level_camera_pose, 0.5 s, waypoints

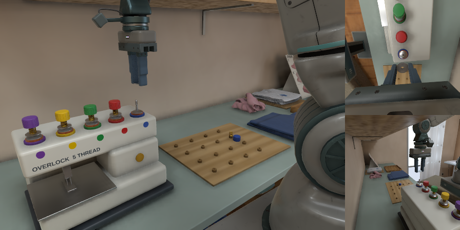R -90 116 602, 0 100 0, -62 0 79, 29. Base. Camera 418, -1 34 94, 100 2 0
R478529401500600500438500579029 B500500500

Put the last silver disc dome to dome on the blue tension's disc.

R475530399499600500438500579020
